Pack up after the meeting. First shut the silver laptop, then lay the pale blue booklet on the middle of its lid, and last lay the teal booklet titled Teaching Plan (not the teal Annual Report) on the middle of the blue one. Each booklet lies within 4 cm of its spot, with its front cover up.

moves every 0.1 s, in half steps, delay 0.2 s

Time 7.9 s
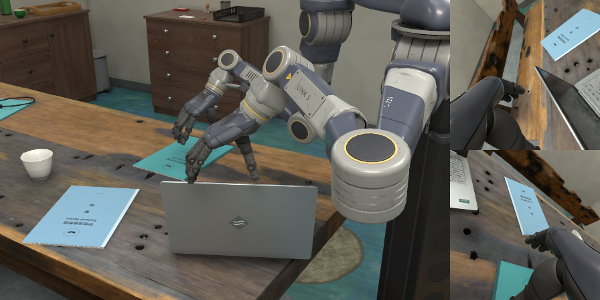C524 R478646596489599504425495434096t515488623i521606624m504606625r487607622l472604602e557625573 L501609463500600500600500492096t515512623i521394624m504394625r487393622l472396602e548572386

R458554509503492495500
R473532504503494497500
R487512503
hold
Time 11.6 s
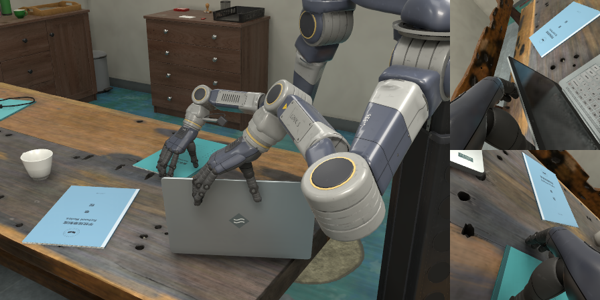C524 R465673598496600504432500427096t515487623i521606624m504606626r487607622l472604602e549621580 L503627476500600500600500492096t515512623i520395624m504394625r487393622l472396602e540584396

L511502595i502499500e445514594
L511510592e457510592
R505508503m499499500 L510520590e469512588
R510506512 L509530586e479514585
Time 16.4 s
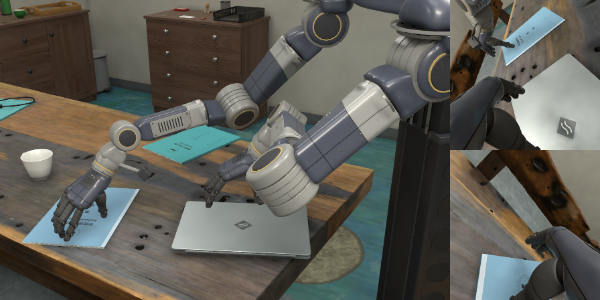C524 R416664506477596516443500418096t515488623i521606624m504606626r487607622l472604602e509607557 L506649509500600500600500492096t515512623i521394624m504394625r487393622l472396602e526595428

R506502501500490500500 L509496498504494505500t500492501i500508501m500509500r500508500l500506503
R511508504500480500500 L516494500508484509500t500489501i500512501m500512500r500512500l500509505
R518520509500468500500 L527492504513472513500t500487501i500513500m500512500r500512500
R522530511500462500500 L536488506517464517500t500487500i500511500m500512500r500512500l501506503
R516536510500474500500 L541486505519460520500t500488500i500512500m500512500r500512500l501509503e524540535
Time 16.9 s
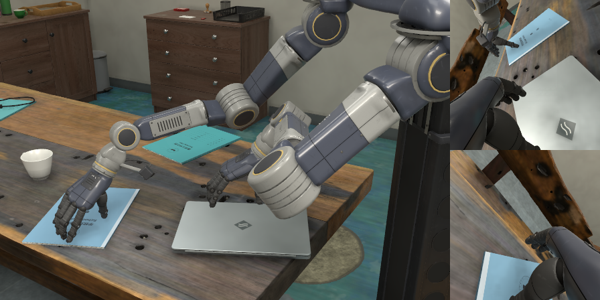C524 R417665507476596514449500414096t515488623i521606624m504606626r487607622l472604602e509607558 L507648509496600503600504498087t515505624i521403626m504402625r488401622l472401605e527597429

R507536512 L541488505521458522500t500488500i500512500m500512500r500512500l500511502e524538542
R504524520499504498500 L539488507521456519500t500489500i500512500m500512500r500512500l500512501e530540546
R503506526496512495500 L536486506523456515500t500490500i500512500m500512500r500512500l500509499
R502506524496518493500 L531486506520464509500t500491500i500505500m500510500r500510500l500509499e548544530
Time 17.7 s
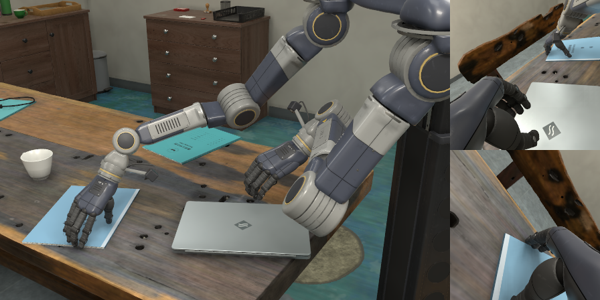C524 R419673513480597510453500412096t512489623i521606624m504607625r487607622l472604602e509607559 L522642512466591522579515560032t515477625i521430626m504430625r488429622l473425609e552620444

R498508523495534488500t505498500 L519484492534468485500t500499500i499500500m500501500e574524511
R499510524494536489500m500495501 L518490493536472481500i500498500m500499500e555514504
R500510528495538491500t503499500i500498501 L520494496539474478500t499504501
R505510532495538491500m500494501e510508515 L524500498542476479500
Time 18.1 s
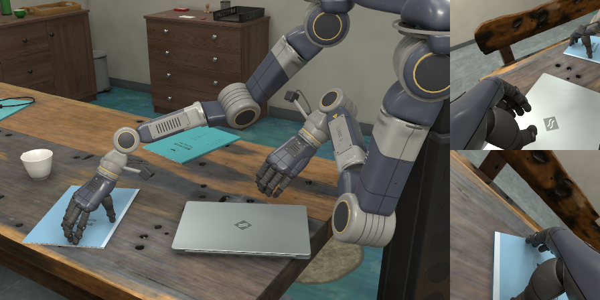C524 R418672516488599509437499422096t515488623i521607624m504610624r487607622l472604602e509607559 L526638511467589532564496577022t516471623i520434625m504433625r488431622l473428609e566626447

R512510537496538493500 L526508500543478480500
R516510541498538494500i499499500m499494502 L528512503543480480500
R521512545499538493500m499494502 L529514504543482480500
R524512548499538493500t499500500m499493502 L531516506543482480500
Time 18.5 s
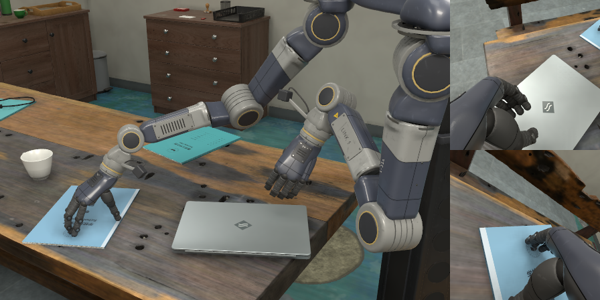C524 R418672521494600506418499442096t517487623i521605624m505608624r487607622l472604602e513609562 L531638512473580554546462580029t515475624i521431625m504431625r488431622l473428609e579628445

R529512554501538494500i500501500m498492502 L535520505543482480500
R534512557502536496500t498501500m498491502 L541522503543484480500
R529512548502528496500 L557528500542488479500
R522510533502520493500m498490502 L574534499539492478500
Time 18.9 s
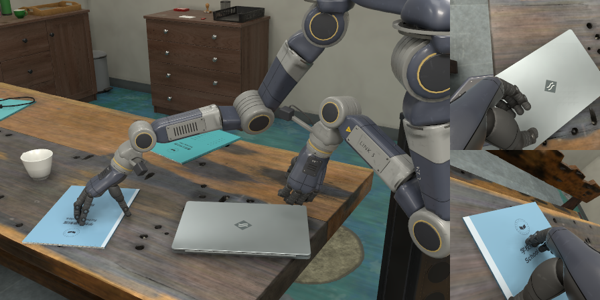C524 R422672531497600504406498467096t517487623i520605624m505609624r487607622l472604602e521615565 L538641513475562574526431567029t515475624i521431625m504431625r488431622l473428609e604626443

R515510519502512493500 L586538494532500482500e609424465
Rm498490502 L592538489524506485500e583426450
L594538488520508486500e561430445
L594538488517510486500e541436440
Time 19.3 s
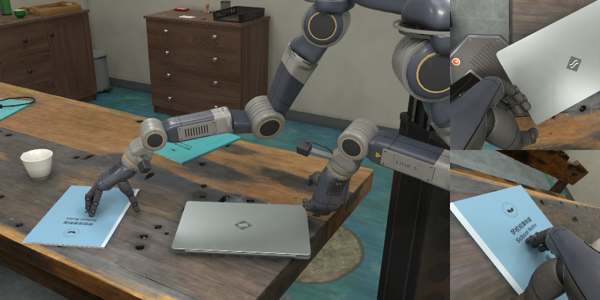C524 R426672538497600505402498481096t516488623i521606624m504608625r487607622l472604602e527618566 L553648514479542588510411545029t515475624i521431625m504431625r488431622l473428609e632611439

Rm499490502 L594538488517510486500e522446435
R507512505 L589538489515510487500e508456434
L570530491512508490500e498470447
L546518493508506494500e494484464
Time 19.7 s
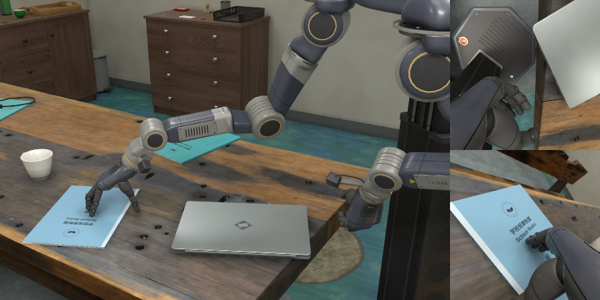C524 R426672538497600505402498481096t516488623i521606624m504607625r487607622l472604602e527618566 L574656511489530595503405531029t515475624i521431625m504431625r488431622l473428609e642597426

L524510498e495494481
Le501498494
L501500502500500500500
hold
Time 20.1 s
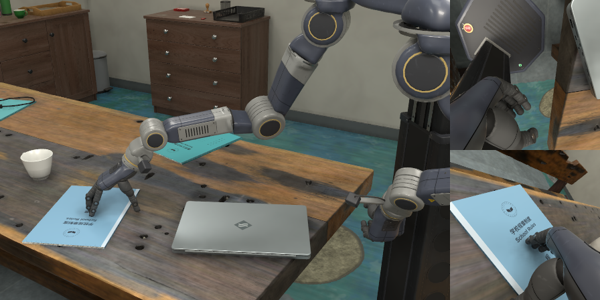C524 R426672538497600505402498481096t516488623i521606624m504606625r487607622l472604602e527618566 L586660509495524597499403524029t515475624i521431625m504431625r488431622l473428609e641592417

hold
hold
Rm500491502
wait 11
Rm499491503
hold
Rm499491502
hold
hold
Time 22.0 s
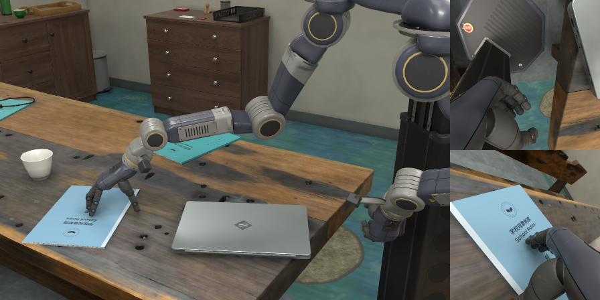C524 R426672538496600505402497481096t516488623i521606624m504606626r487607622l472604602e527618566 L586660509495524597499403524029t515475624i521431625m504431625r488431622l473428609e641592417

hold
hold
hold
Rm499492501
hold
hold
hold
Rm500492501
hold
hold
hold
hold
hold
hold
hold
hold
hold
Rm499492502
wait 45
Rm500492502
hold
hold
hold
hold
hold
Rm499492502
hold
hold
hold
hold
hold
hold
hold
hold
hold
hold
hold
hold
hold
hold
hold
Rm499493501
hold
hold
hold
hold
hold
hold
R505498503
R506482501m500493502
R500462490502492496500
R492450475502482499500m501503499
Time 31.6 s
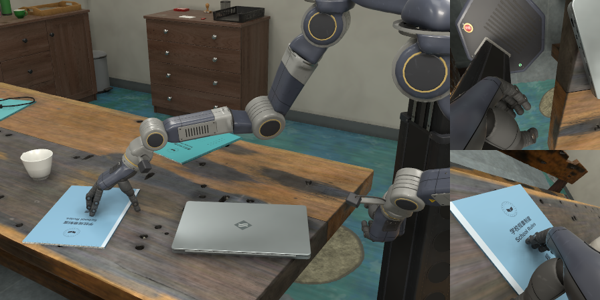C524 R426672538498600505402499481096t516488623i521606624m503605625r487607622l472604602e527618566 L586660509495524597499403524029t515475624i521431625m504431625r488431622l473428609e641592417

R491466461502472499500m500506499
R490490454503466500500m500506499
R487500453503464500500
R486500452501464502500
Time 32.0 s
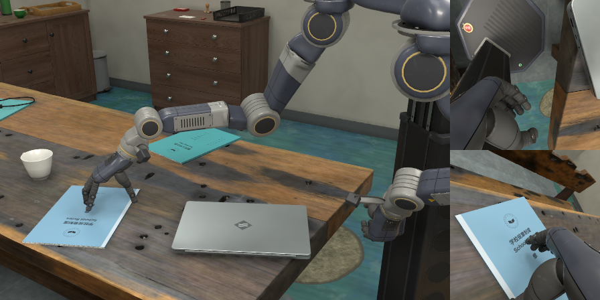C524 R425664533499600506405501469096t516488623i521606624m504603626r487607622l472604602e523616566 L586660510495524597499403524029t515475624i521431625m504431625r488431622l473428609e641592417

R486500452501464502500
R487502453501464502500
R487502453501466502500
R489502452501466502500
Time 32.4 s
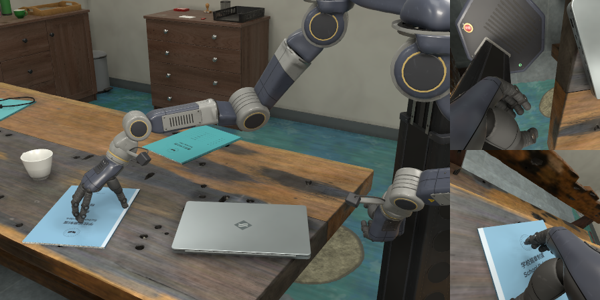C524 R422665522496600508418501443096t515488623i521606624m504606626r487607622l472604602e515611565 L586660510495524597499403524029t515475624i521431625m504431625r488431622l473428609e641592417

R489502452501464502500
R489506455501466502500
R492520468501474502500
R496536483501484502500
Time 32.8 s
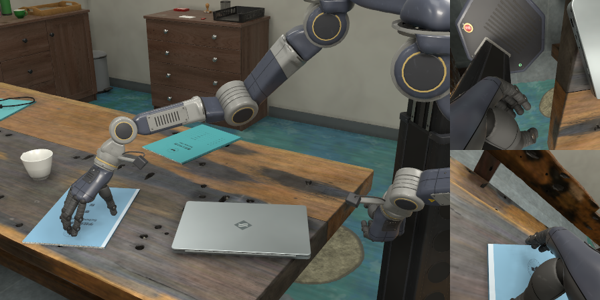C524 R419666512494599508436502423096t515488623i521606624m504606626r487607622l472604602e507605559 L586660510495524597499403524029t515475624i521431625m504431625r488431622l473428609e641592417

R499536493
R502524499
R504512507
R504508515 L501500502
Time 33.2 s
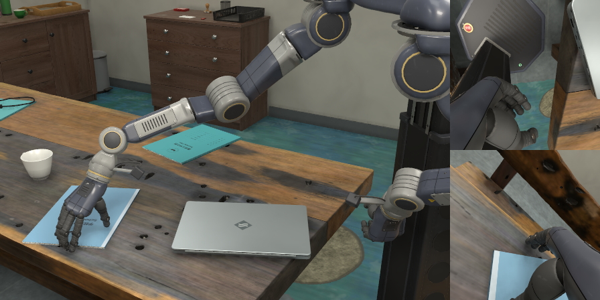C524 R417672507492599508447503415096t515488623i521606624m504606626r487607622l472604602e502600551 L586660509495524597499403524029t515475624i521431625m504431625r488431622l473428609e641592417

R505506525502504499500
R507506533500512497500t499500500
R508506538500520497500m500498500
R509506536500526497500m500497500e525520534
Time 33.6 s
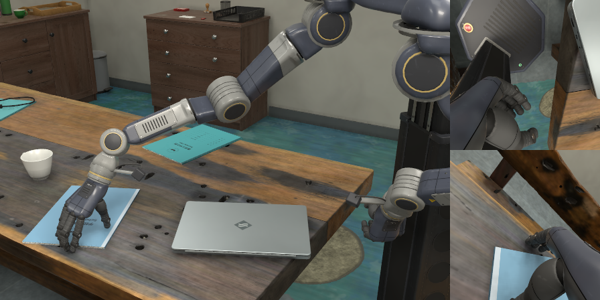C524 R417673509492599508446502416096t516488623i521606624m504608625r487607622l472604602e503601552 L586660509495524597499403524029t515475624i521431625m504431625r488431622l473428609e641592417

R511506535499530498500e525522534
R511506532499532498500t502500500m499495501e526522528
R514506533499534498500m499495501
R515506534497534497500t504501500m498494501
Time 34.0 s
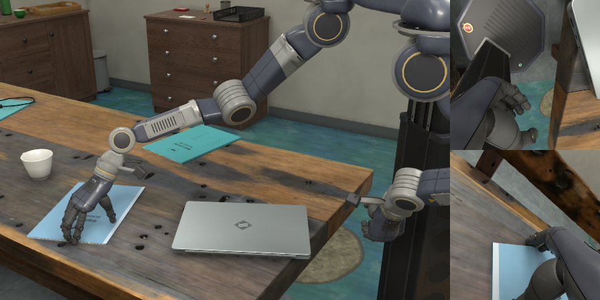C524 R418673516494599508432502427096t513487622i521606624m505609624r487607622l472604602e507605559 L586660510495524597499403524029t515475624i521431625m504431625r488431622l473428609e641592417

R518506537499532496500
R520506540499532496500t504503501m498494502
R526506544497532497500t503503501
R529506548497532497500t503504501m498494502
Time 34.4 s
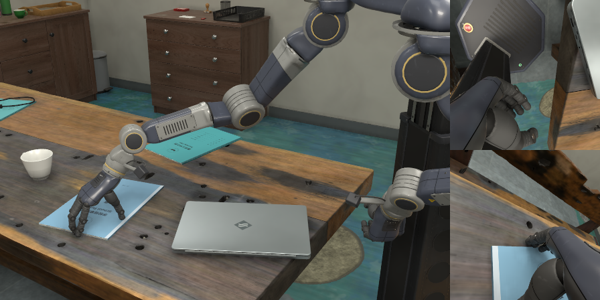C524 R420673522497600507417502444096t514487622i521606624m505608624r487607622l472604602e513610563 L586660510495524597499403524029t515475624i521431625m504431625r488431622l473428609e641593417

R533506550500534497500t503505501m498493501
R538506552500534497500t503504501
R543508555500534497500
R546508556500532497500m499493502
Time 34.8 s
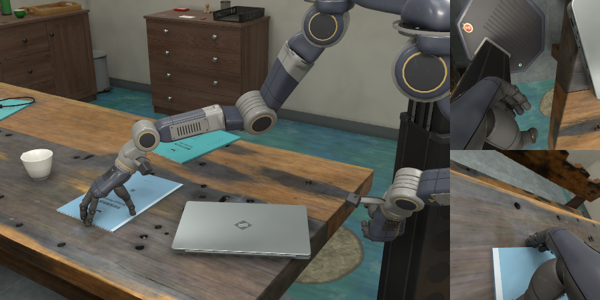C524 R426673531499600506406501465096t516489623i521606624m504608625r487607622l472604602e522616566 L586660510495524597499403524029t515475624i521431625m504431625r488431622l473428609e641593417

R541508547500526500500m499493502
R531508534500518500500t500502501
R519508520500510497500t499502500
Rt498503500
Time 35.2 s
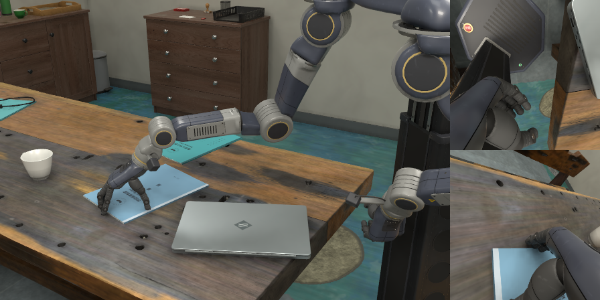C524 R434673542500600505401501485096t518490623i521606624m503606626r487607622l472604602e534621567 L586660510495524597499403524029t515475624i521431625m504431625r488431622l473428609e641593417

Rm500494501
Rt498503501m500494501
Rt498503501
hold
Rt497503501
Rm500495500
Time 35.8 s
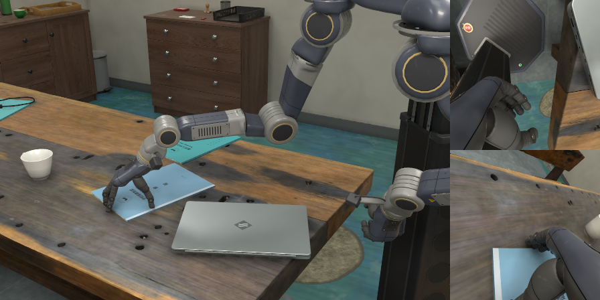C524 R435673544501600505401502489096t517490623i521606624m504606626r487607622l472604602e536622566 L586660510495524597499403524029t515475624i521431625m504431625r488431622l473428609e641593417

Rt497502500
R507508505502502499500t497502500
Rt497502500
Rt497502500
hold
R504508505
Rt497502500
Rm499496502
Rt498503501
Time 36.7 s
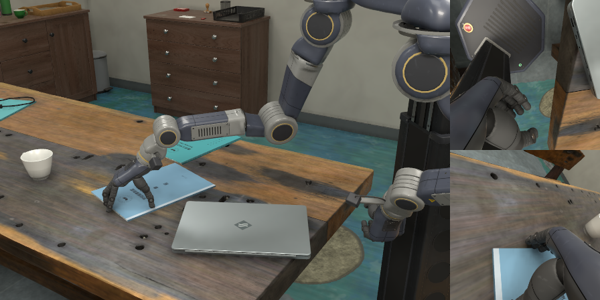C524 R435673544501600506401502490096t514491623i521606624m504605625r487607622l472604602e535622566 L586660510495524597499403524029t515475624i521431625m504431625r488431622l473428609e641593417

Rt498503501
Rm499497501
Rt499502500
Rm499498500
Rt500501500
Rt500502501
hold
Rt500502501
Rt501501500m500498501
hold
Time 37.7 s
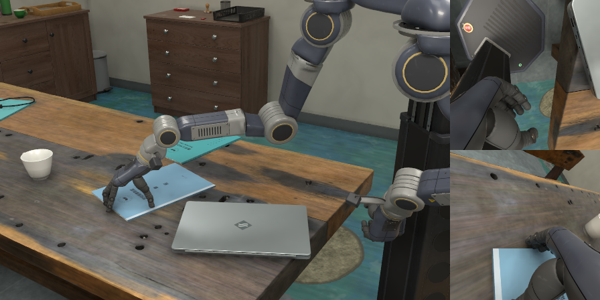C524 R435673544501600506401502489096t514491623i521606624m504605625r487607622l472604602e535622566 L586660510495524597499403524029t515475624i521431625m504431625r488431622l473428609e641593417

Rm499499501
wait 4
Rt501501500
Rm499499500
Rt501502501
Rt502502501
hold
hold
Rt502501500
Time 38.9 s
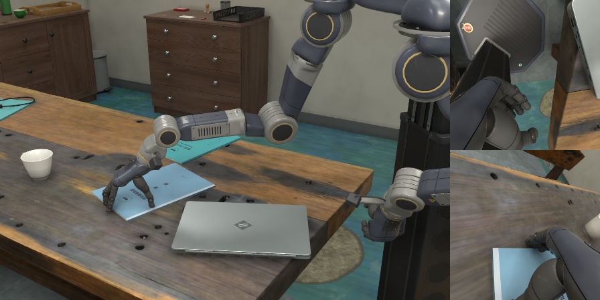C524 R435673544502600506401502489096t515491623i521606624m504607625r487607622l472604602e535622566 L586660510495524597499403524029t515475624i521431625m504431625r488431622l473428609e641593417

hold
hold
hold
hold
Rt502502501
hold
hold
Rt502501500
hold
Rm499498501
hold
Rt502502501
hold
hold
Rt502501500
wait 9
Rm499498500
hold
hold
hold
hold
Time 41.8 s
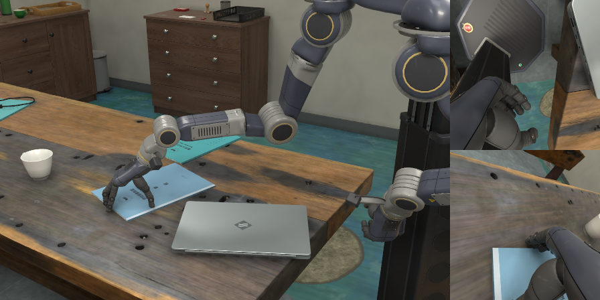C524 R435673544501600506401502489096t515491623i521606624m504607625r487607622l472604602e535622566 L586660510495524597499403524029t515475624i521431625m504431625r488431622l473428609e641593417

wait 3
Rm499498501
R508508504
R512508508500506500500
R520508515499510498500
R531508521499512498500
R537508526500514500500m499496501
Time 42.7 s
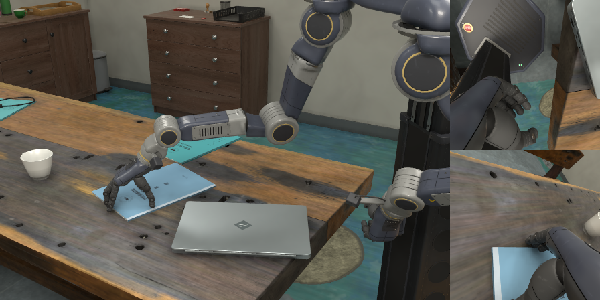C524 R436673545502600506400502491096t516491623i521606624m504608625r487607622l472604602e536622566 L586660510495524597499403524029t515475624i521431625m504431625r488431622l473428609e641593417

R541508528500516500500m499495501
R544508531500516500500
R546508534500516500500m499495501
R550508539502518499500m499495501
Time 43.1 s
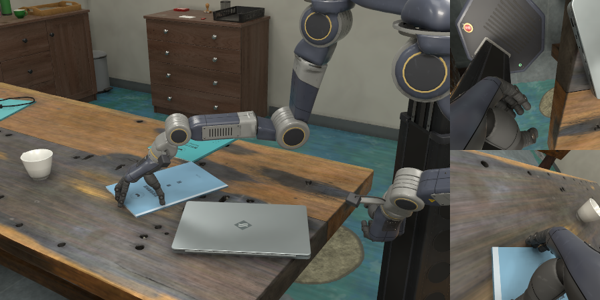C524 R443673550502600505400502500096t516491623i521606624m504608625r487607622l472604602e544625564 L586660510495524597499403524029t515475624i521431625m504431625r488431622l473428609e641593417

R554508541502520499500
R558508543500522500500t500502500m499495501
R564508546499522498500m499495501
R568508551499522498500t499502500
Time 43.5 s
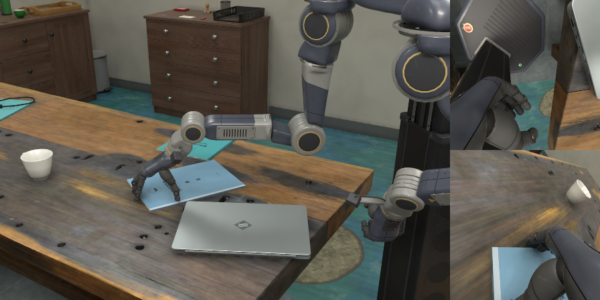C524 R453673558502600505401502513096t517490623i521606624m504607625r487607622l472604602e554628559 L586660510495524597499403524029t515475624i521431625m504431625r488431622l473428609e641593417

R571508555502522499500m499494501
R574508556502524499500t498501500
R576508554502524499500
R577508553500522500500e539486437
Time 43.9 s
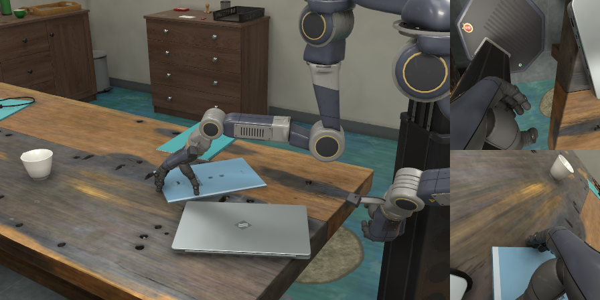C524 R467673568503600504404502527096t517491622i521606624m504607625r487607622l472604602e566628549 L586660510495524597499403524029t515475624i521431625m504431625r488431622l473428609e641593417

R577508553499522498500t498502501m499494501e532484438
R578508550500522497500
R579508549502522499500
R581508545500524497500
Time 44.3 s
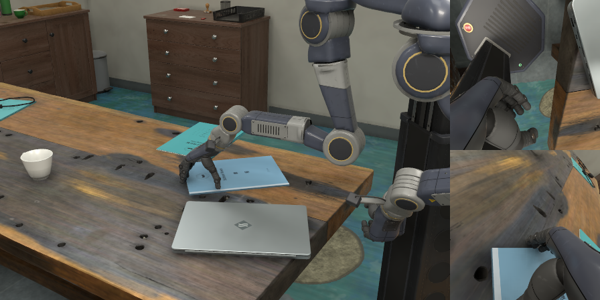C524 R483673579503600503409502542096t515490622i521606624m504606625r487607622l472604602e575626537 L586660510495524597499403524029t515475624i521431625m504431625r488431622l473428609e641592417

R583508541499524498500
R586508535499526498500
R590508527500530497500
R589510517500534497500e512468439
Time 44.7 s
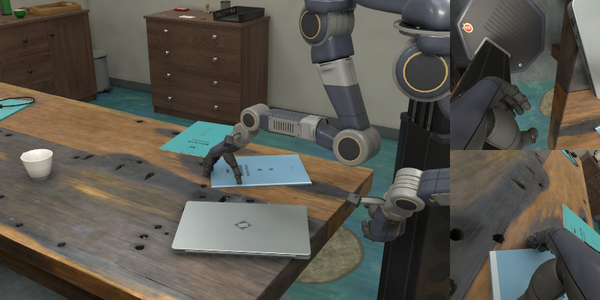C524 R499673588504600503417501556096t514489622i521606624m504605625r487607622l472604602e580622526 L586660510495524597499403524029t515475624i521431625m504431625r488431622l473428609e641592417

R588510506499536498500t502503500m498496501
R583510497499538498500
R579510489499538498500t503503501
R574510483499538498500
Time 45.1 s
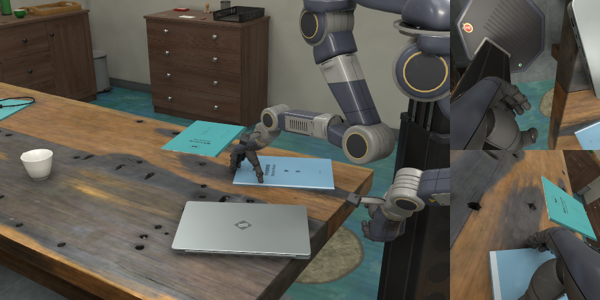C524 R517673591504600502433502574096t513490622i521606624m505607625r487607622l472604602e583615514 L586660510495524597499403524029t515475624i521431625m504431625r488431622l473428609e641592417

R572510480499538498500t504503502
R569508477500538500500
R569510474499538498500t503503501m498495502e464448437
R568510473499538498500t503502500e455450442
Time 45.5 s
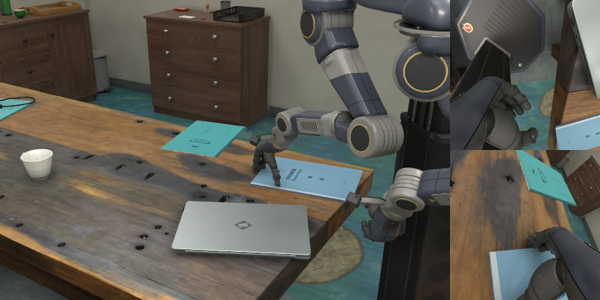C524 R532673588505600501455502589096t514490623i521606624m504607625r487607622l472604602e582606501 L586660510495524597499403524029t515475624i521431625m504431625r488431622l473428609e641592417

R568510470499536498500t503502500e459450451
R560510472499532498500m498494501e472460466
R543510480499524498500t502502501m498493501e482472478
R528510487499514498500t501502500
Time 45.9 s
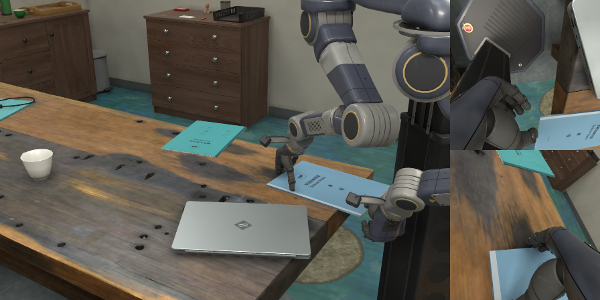C524 R546673582505600500478501598096t516490623i521606624m504608626r487607622l472604602e575595490 L586660509495524597499403524029t515475624i521431625m504431625r488431622l473428609e641593417

R515510493499508498500
hold
hold
Rt500503501
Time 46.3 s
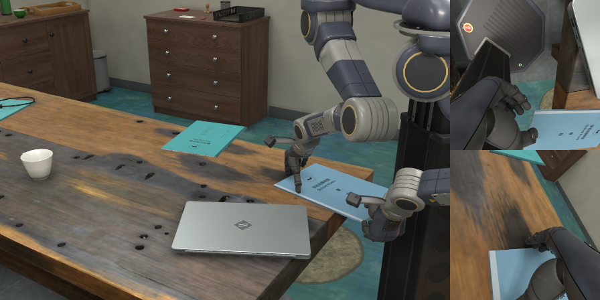C524 R550673580505600499486501599096t517489622i521606624m504607625r487607622l472604602e574591487 L586660509495524597499403524029t515475624i521431625m504431625r488431622l473428609e641592417

Rt499503501m498493501
hold
hold
hold
Rt499503500m499494501
Rt498503500
hold
hold
hold
Rt497503501
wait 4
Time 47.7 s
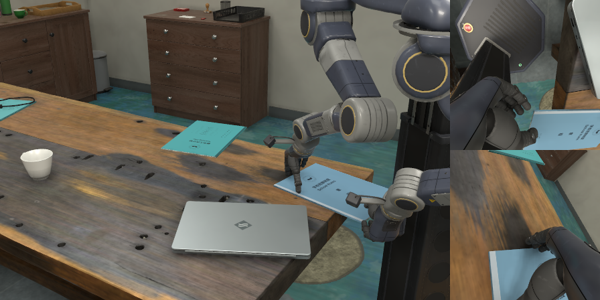C524 R550673580505600499487501599096t516489622i521606624m504606625r487607622l472604602e573591487 L586660510495524597499403524029t515475624i521431625m504431625r488431622l473428609e641592417

hold
hold
Rt497503500
hold
hold
Rm499493502
hold
hold
hold
hold
hold
R505510496497502500500
hold
hold
hold
Rm499493501
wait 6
Rt499503501
hold
Rm500493501
R505510496
hold
R505510496t499503500m499494501
hold
hold
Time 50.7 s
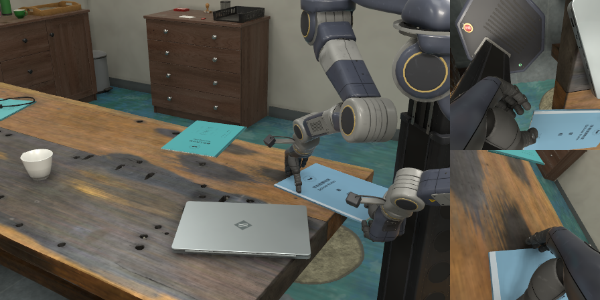C524 R550673580505600499487502599096t515489622i521606624m504606625r487607622l472604602e573591487 L586660509495524597499403524029t515475624i521431625m504431625r488431622l473428609e641592417

hold
Rt500503501
hold
hold
hold
hold
hold
Rm499494502
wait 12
Rm498494501
hold
hold
hold
Rt501503501m499495501
hold
hold
hold
Rt501503500
hold
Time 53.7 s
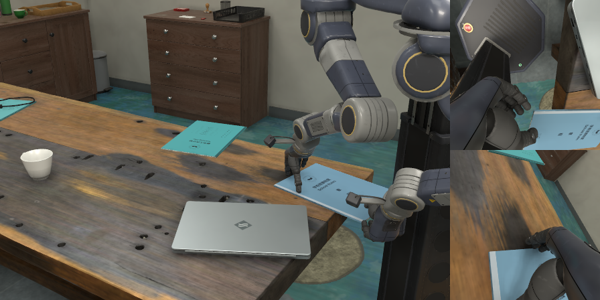C524 R550673580505600499487501599096t515489622i521606624m504606625r487607622l472604602e573591487 L586660509495524597499403524029t515475624i521431625m504431625r488431622l473428609e641592417

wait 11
Rm498494501
hold
hold
hold
hold
Rt501502501
hold
hold
hold
Rm499494502
hold
hold
hold
Rm499495501
hold
hold
hold
hold
hold
hold
hold
Rt502502500
hold
Rm499495501
hold
hold
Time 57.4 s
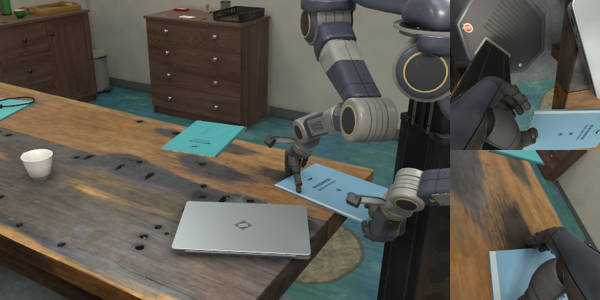C524 R550673580505600499486501599096t515489622i521606624m504606625r487607622l472604602e573591487 L586660509495524597499403524029t515475624i521431625m504431625r488431622l473428609e641592417

hold
hold
hold
Rt501502501
hold
hold
Rt501503500
Rm498496501
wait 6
Rm499494501
hold
hold
hold
hold
Rt502502501
hold
hold
hold
hold
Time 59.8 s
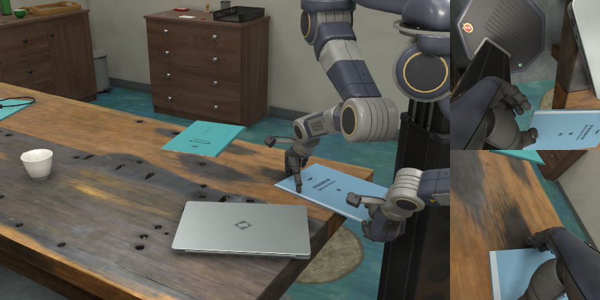C524 R550673580505600499486502599096t515489622i521606624m504606625r487607622l472604602e574591487 L586660510495524597499403524029t515475624i521431625m504431625r488431622l473428609e641592417

hold
hold
hold
Rm499495502
hold
hold
hold
Rm498495501
hold
hold
hold
Rt502502500
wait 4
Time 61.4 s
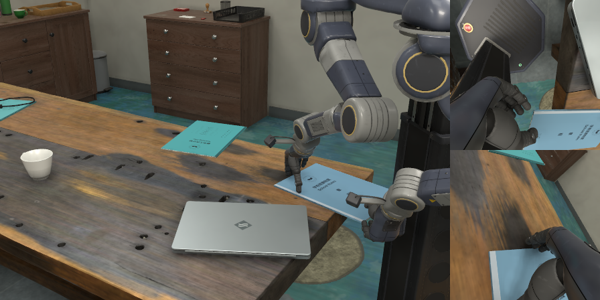C524 R550673580505600499486501599096t516489622i521606624m504606625r487607622l472604602e574591487 L586660509495524597499403524029t515475624i521431625m504431625r488431622l473428609e641592417

Rt503502501
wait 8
Rt503502500
hold
Rm499496501
hold
hold
hold
hold
hold
hold
Rm498495501
hold
hold
hold
L502512509502500499500
L504526515504498499500
L509546524506498501500
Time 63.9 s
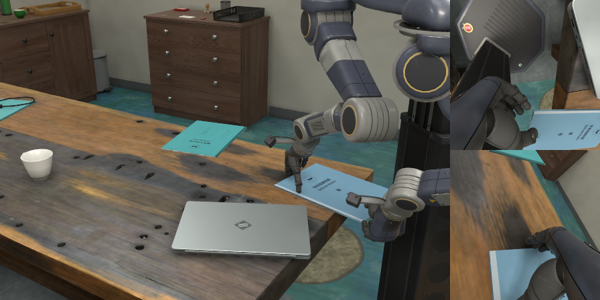C524 R550673580505600499486502599096t516490622i521606624m504607625r487607622l472604602e574591487 L586661510495524597499403524029t515475624i521431625m504431625r488431622l473428609e641592417

L511560532508498501500
L507556541
L504542543503498500500
L501522546503498500500
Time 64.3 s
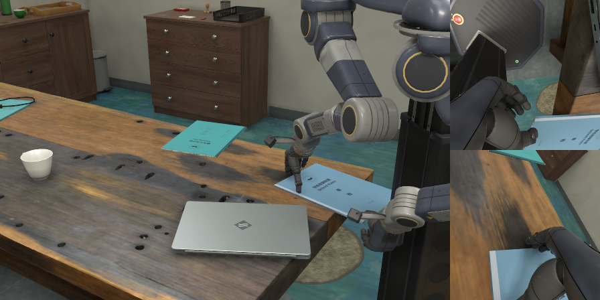C524 R550673580505600499486502599096t516490622i521606624m504607625r487607622l472604602e574591487 L588671515494519598499402519029t515475624i521431625m504431625r488431622l473428609e637598418

L500508544e497518531
L497502541e500514531
L498500538
L499500530
